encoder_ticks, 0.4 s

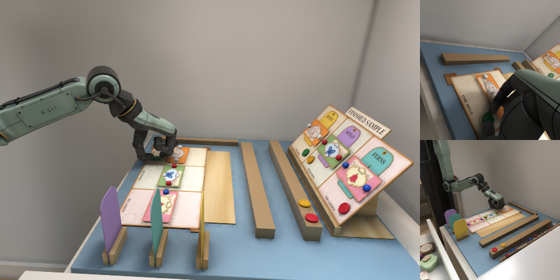R joints 0 -5 116 8 -73 -12, 534 47 22, 3 1 -100, 98 22 3, 8, tips 23 36 129, 24 72 131, 8 54 75, -14 52 67. Torso joints 616. Camera 440 -684 378, 30 88 -37, 95 -31 4
2049,1987,3370,2142,1218,1909,8,23,36,129,24,72,131,8,54,75,-14,52,67,616

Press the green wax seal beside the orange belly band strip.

2049,1985,3363,2142,1228,1907,9,23,35,129,24,73,131,8,53,76,-14,52,67,616
